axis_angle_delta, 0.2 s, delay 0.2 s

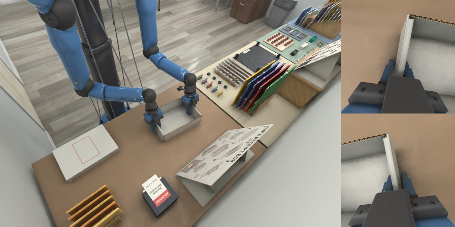R 404 -93 27, 32 -12 -94, -35 -93 0, 28. L 486 142 23, 27 -11 -96, -36 -93 0, 28. Base. Camera 735 -501 914, -31 50 -81, 80 60 7

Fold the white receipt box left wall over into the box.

right position: -0.1 0.0 7.0; rotation: -0.28 -0.96 0.04 0.9
left position: 0.1 0.0 3.4; rotation: -0.30 -0.95 0.00 0.7
base: 0.0 0.0 0.0
